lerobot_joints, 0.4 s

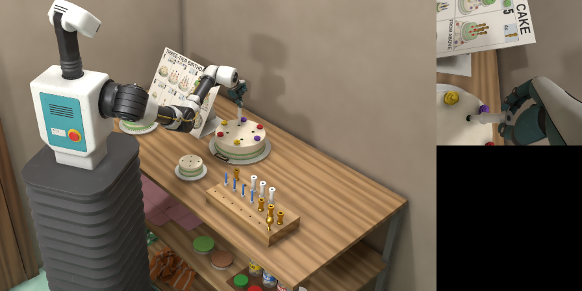R joints 47 9 57 6 -62 -32, 684 -349 197, 13 -34 -93, 94 34 1, 18, tips 14 29 125, 24 61 126, 7 63 125, -10 41 60, -21 40 54. Torso joints 446. Base. Camera -1370 -926 1443, 78 26 -57, 31 -95 0
{"j1.pos": 47.1, "j2.pos": 9.4, "j3.pos": 57.0, "j4.pos": 5.9, "j5.pos": -62.0, "j6.pos": -32.2, "grip.pos": 19, "thumb_x.pos": 14.3, "thumb_y.pos": 29.0, "thumb_z.pos": 124.9, "index_x.pos": 23.9, "index_y.pos": 61.2, "index_z.pos": 125.7, "middle_x.pos": 6.5, "middle_y.pos": 62.9, "middle_z.pos": 125.2, "ring_x.pos": -9.9, "ring_y.pos": 41.2, "ring_z.pos": 60.4, "little_x.pos": -21.4, "little_y.pos": 40.0, "little_z.pos": 54.4, "t1.pos": 446.4, "forward.pos": 0.0, "left.pos": 0.0, "turn_left.pos": 0.0}

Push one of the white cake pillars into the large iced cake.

{"j1.pos": 47.1, "j2.pos": 9.2, "j3.pos": 55.5, "j4.pos": 5.6, "j5.pos": -60.9, "j6.pos": -32.3, "grip.pos": 3, "thumb_x.pos": 15.5, "thumb_y.pos": 35.9, "thumb_z.pos": 123.5, "index_x.pos": 23.0, "index_y.pos": 56.6, "index_z.pos": 125.2, "middle_x.pos": 6.5, "middle_y.pos": 61.0, "middle_z.pos": 124.5, "ring_x.pos": -10.0, "ring_y.pos": 41.4, "ring_z.pos": 60.4, "little_x.pos": -21.0, "little_y.pos": 40.0, "little_z.pos": 54.4, "t1.pos": 446.4, "forward.pos": -0.1, "left.pos": 0.0, "turn_left.pos": 0.0}
